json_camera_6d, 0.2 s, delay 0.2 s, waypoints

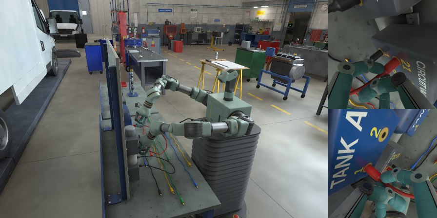R -180 114 1323, -47 87 16, 83 38 41, 15, tips 0 28 102, 10 0 133, -8 0 133. L -170 286 1341, -55 73 41, -78 -29 -55, 16, tips 0 -28 102, 9 0 133, -11 0 133. Base. Camera 973, 1 -91 -42
{"right": {"position": [-0.180, 0.114, 1.323], "rotation": [-0.294, -0.321, 0.900, 0.833, 0.376, 0.406], "gripper": 0.015, "thumb": [0.000, 0.028, 0.102], "index": [0.010, 0.000, 0.133], "middle": [-0.008, 0.000, 0.133]}, "left": {"position": [-0.170, 0.286, 1.341], "rotation": [0.282, 0.621, -0.731, -0.784, -0.290, -0.549], "gripper": 0.016, "thumb": [0.000, -0.028, 0.102], "index": [0.009, 0.000, 0.133], "middle": [-0.011, 0.000, 0.133]}, "base": [0.000, 0.000, 0.000]}

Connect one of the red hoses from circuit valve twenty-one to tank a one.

{"right": {"position": [-0.177, 0.114, 1.324], "rotation": [-0.293, -0.321, 0.901, 0.833, 0.377, 0.405], "gripper": 0.015, "thumb": [0.000, 0.028, 0.102], "index": [-0.009, -0.003, 0.119], "middle": [0.010, -0.004, 0.119]}, "left": {"position": [-0.167, 0.287, 1.342], "rotation": [0.284, 0.620, -0.732, -0.783, -0.292, -0.550], "gripper": 0.014, "thumb": [0.000, -0.029, 0.102], "index": [-0.009, 0.003, 0.121], "middle": [0.008, 0.002, 0.121]}, "base": [-0.001, 0.001, 0.000]}
